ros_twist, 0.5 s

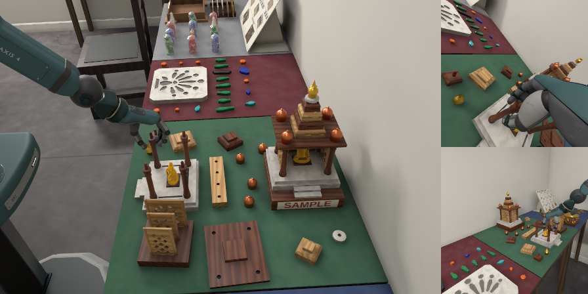R 488 130 122, 6 -2 -100, 95 31 5, 28, tips 15 25 125, 24 68 125, 6 68 125. Base. Camera 685 -630 766, -1 75 -66, 100 -2 -4

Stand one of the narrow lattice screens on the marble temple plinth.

twist: {linear: {x: 0.000, y: 0.000, z: 0.104}, angular: {x: 0.00, y: 0.00, z: 0.00}}
gripper: {position: 0.028}
thumb: {thumb_x: 0.000, thumb_y: 0.000, thumb_z: 0.000}
index: {index_x: 0.000, index_y: 0.000, index_z: 0.000}
middle: {middle_x: 0.000, middle_y: 0.000, middle_z: 0.000}
cmd_vel: {linear: {x: 0.000, y: 0.000}, angular: {z: 0.000}}
